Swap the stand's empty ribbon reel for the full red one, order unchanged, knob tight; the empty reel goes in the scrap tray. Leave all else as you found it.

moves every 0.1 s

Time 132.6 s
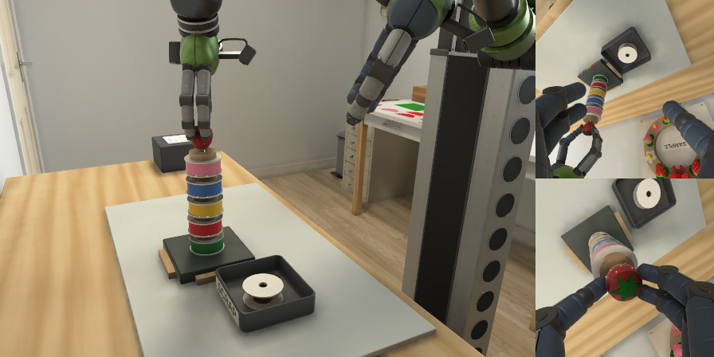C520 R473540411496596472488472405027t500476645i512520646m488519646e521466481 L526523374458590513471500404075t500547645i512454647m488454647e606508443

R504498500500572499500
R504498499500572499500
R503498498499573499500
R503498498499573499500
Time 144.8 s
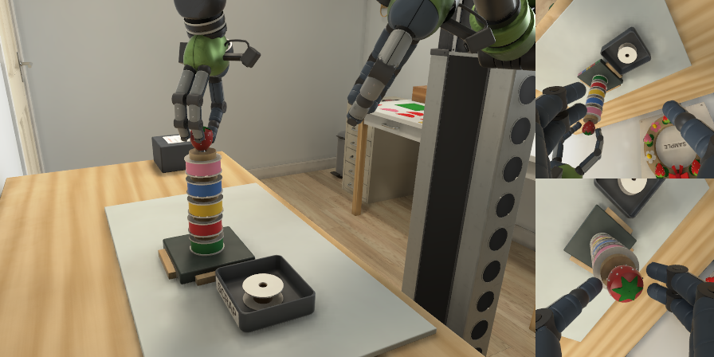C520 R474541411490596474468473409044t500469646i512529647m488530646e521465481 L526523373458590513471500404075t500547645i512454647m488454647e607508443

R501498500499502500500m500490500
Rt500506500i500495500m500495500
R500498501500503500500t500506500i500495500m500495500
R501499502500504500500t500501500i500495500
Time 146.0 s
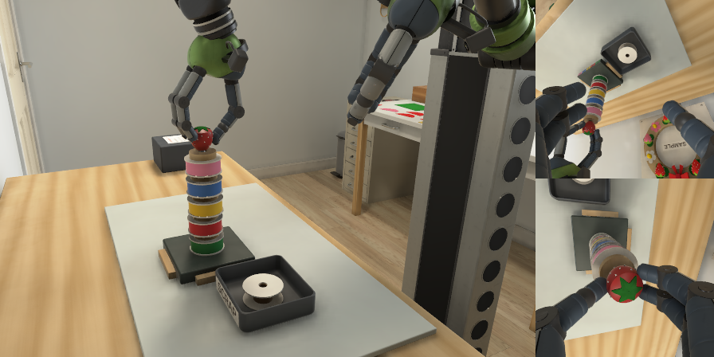C520 R474541411475596487415472455026t500476645i512520646m488520646e520465481 L526523374458590513471500404075t500547645i512454647m488454647e606508443

R501498499500562500500m500489496
R500498499499563500500
R500498499499563500500
R499498500499563500500
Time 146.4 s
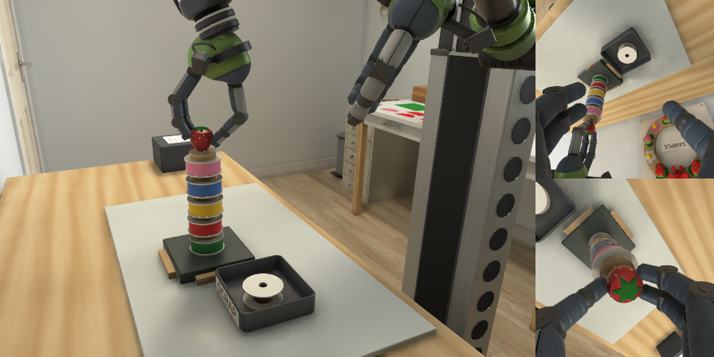C520 R474541411473596508407472524026t500476645i512520646m488520646e520465481 L526523373458590513471500404075t500547645i512454647m488454647e606508443

R499498500499563501500
R499498500499563501500
R499498500499563501500
R498498501499563500500
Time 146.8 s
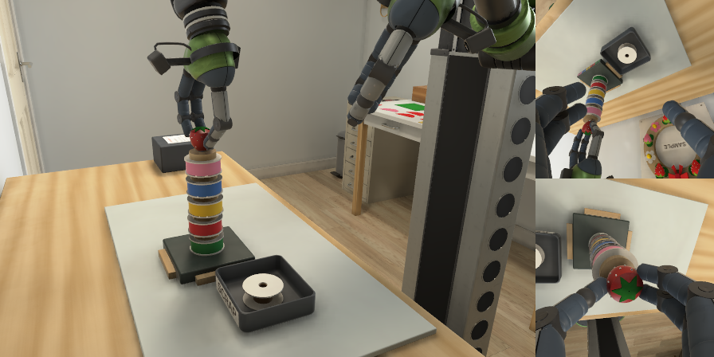C520 R474541410485596524449471581026t500476645i512520646m488520646e521467483 L526523373458590513471500404075t500547645i512454647m488454647e606508443

R498498501499562500500
R499498502500556500500
R499498502500548501500
R499498502500539501500i500491497m500487496
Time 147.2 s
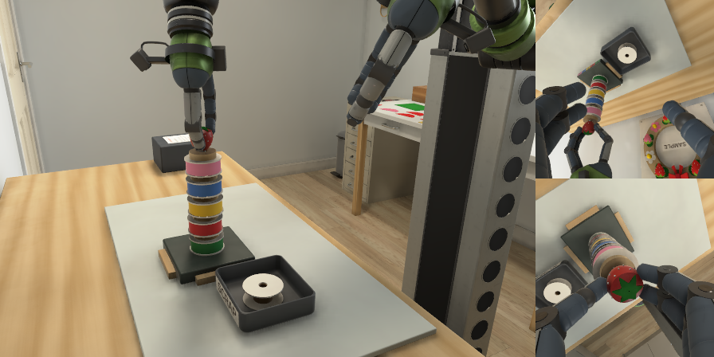C520 R474541410503596528507472596027t500476645i512520646m488521646e521468483 L526523373458590513471500404075t500547645i512454647m488454647e607508443

R500498502500531501500
R501498503500525501500i500491497m500485495
R502498503500520501500
R501499503500513501500
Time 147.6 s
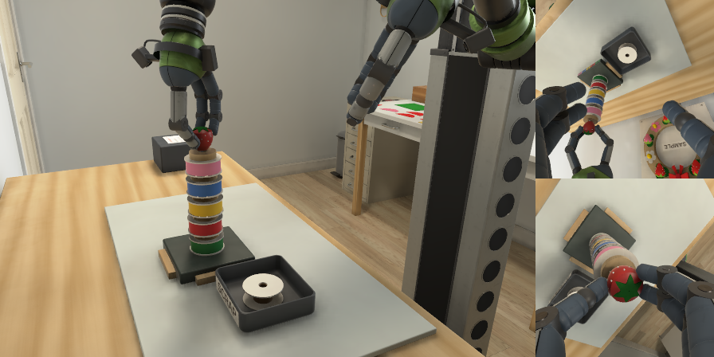C520 R473541410510596526533472590026t500477645i512519645m488520646e521469483 L526523373458590513471500404075t500547645i512454647m488454647e607508444

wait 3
Rt500512496i500494498m500490496
R502499502t500504499i500498499m500497499
R502498502t500499500i500501500m500501500
Rt500498500i500502500m500502500
Rt500497500i500503500m500503500
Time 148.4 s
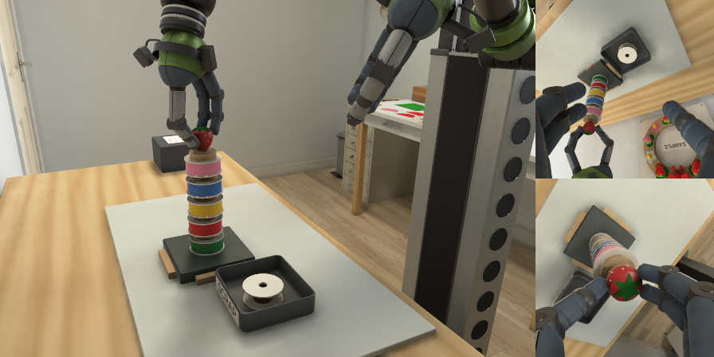C520 R474541410511596526537472588029t500475645i512521646m488521646e522469483 L526523373458590513471500404075t500547645i512454647m488454647e607508443

Rt500496500i500504500m500504500
Rt500487500i500513500m500514500
Rt500486500i500514501m500514500
R500499502t500491500i500512501m500512500
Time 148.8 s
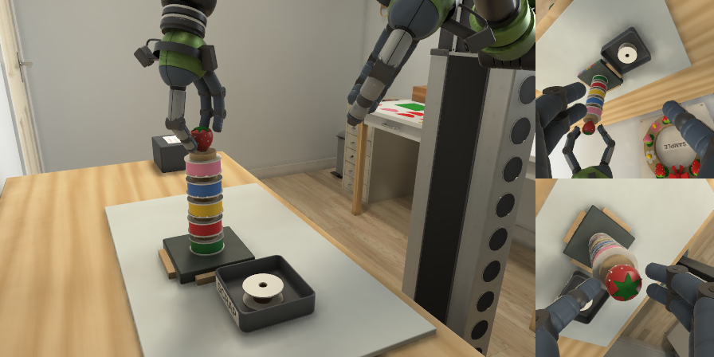C520 R474541410511596526538472588050t500464645i512531646m488532646e522469483 L526523373458590513471500404075t500547645i512454647m488454647e606508443

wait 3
Ri500501500
hold
R501498502
hold
R501498502
R501498502
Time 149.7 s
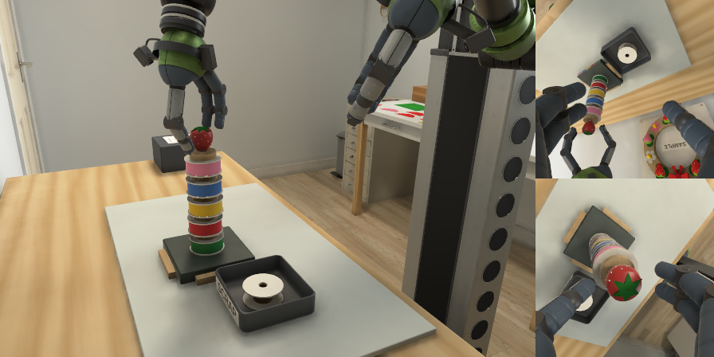C520 R474540411511596526538472588059t500461645i512538647m488538646e522469483 L526523373458590513471500404075t500547645i512454647m488454647e607508443

R501497502
R501491502
R501484502
R504472507
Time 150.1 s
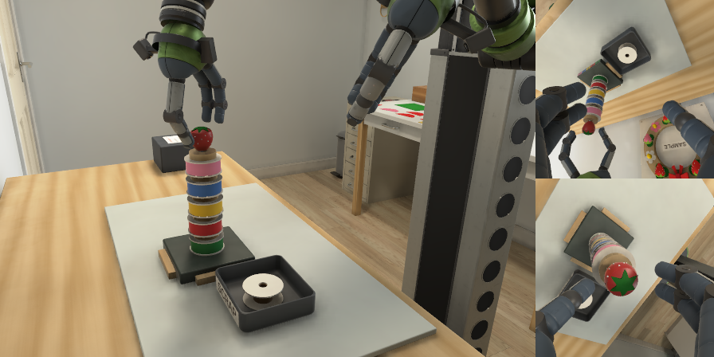C520 R474537411511596526538472588059t500461645i512538647m488538646e522470484 L526523373458590513471500404075t500547645i512454647m488454647e607508443

R510463515
R519463530
R528470544
R533478551
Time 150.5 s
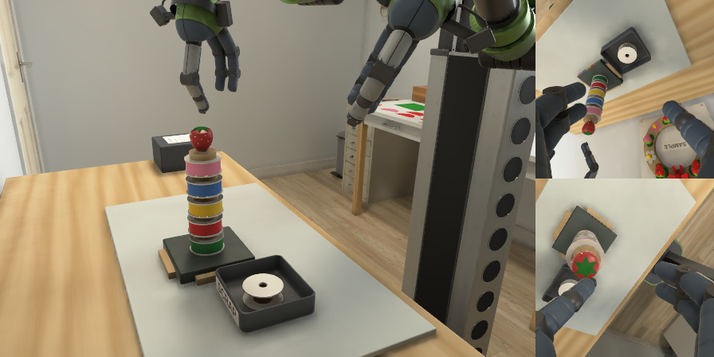C520 R479527418510596525538473588059t500461645i512538647m488538646e527481492 L526523373458590513471500404075t500547645i512454647m488454647e606508443

R532484550
R526489539
R518493527
R510496514
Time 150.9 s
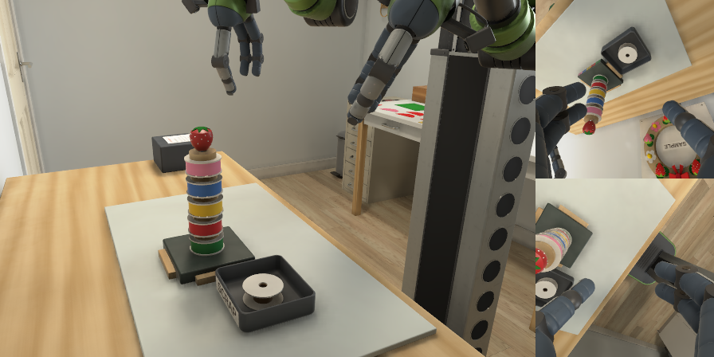C520 R489522433510596525538473588059t500461645i512538647m488538646e534491502 L526523374458590513471500404075t500547645i512454647m488454647e606508443

hold
hold
hold
hold
hold
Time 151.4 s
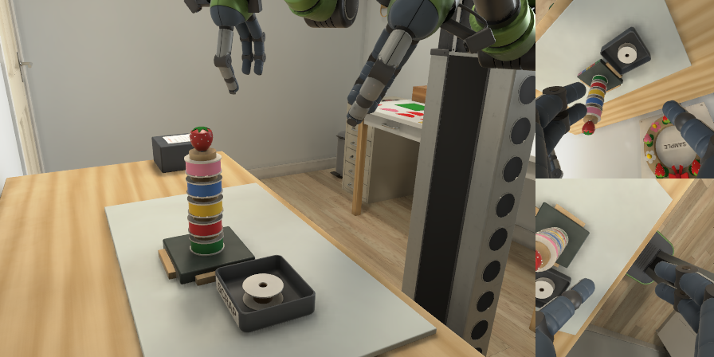C520 R489522433511596526538472588059t500461645i512538647m488538646e535492503 L526523373458590513471500404075t500547645i512454647m488454647e606508443

hold
R500499502
hold
R501499502
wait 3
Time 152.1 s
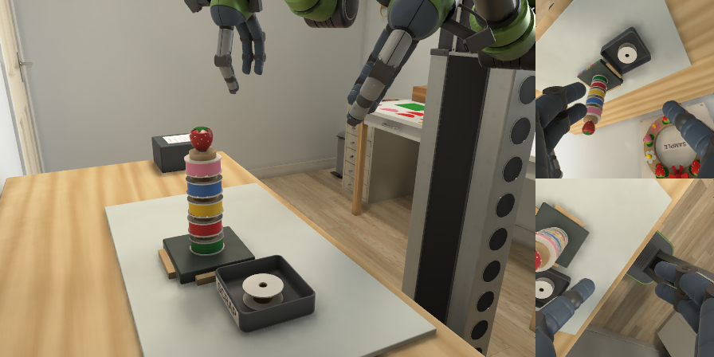C520 R489522433511596526538472588059t500461645i512538647m488538646e535492503 L526523373458590513471500404075t500547645i512454647m488454647e606508443

hold
hold
R500500502
hold
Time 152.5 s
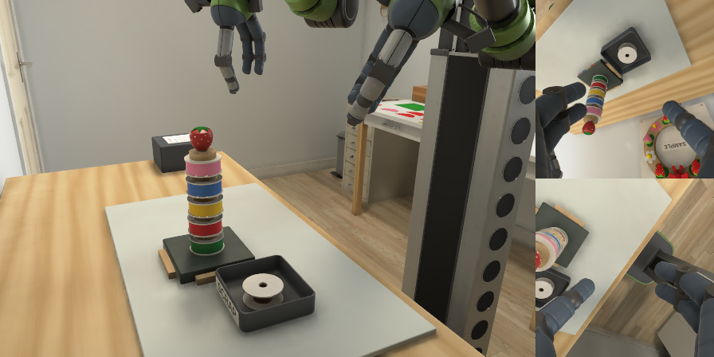C520 R489522433511596526538472588059t500461645i512538647m488538646e535492503 L526523373458590513471500404075t500547645i512454647m488454647e606508443

hold
hold
hold
hold
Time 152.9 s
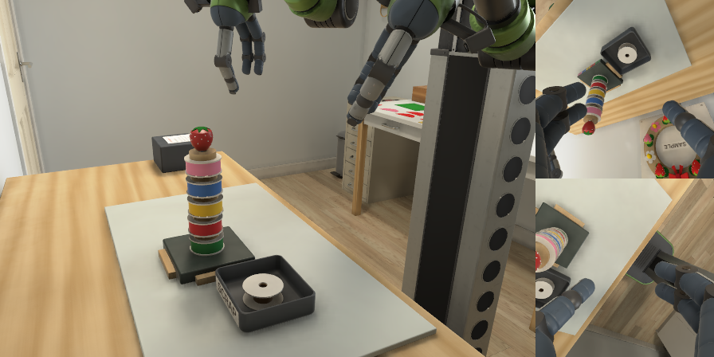C520 R489522434511596526538472588059t500461645i512538647m488538646e535492503 L526523373458590513471500404075t500547645i512454647m488454647e606508443

done
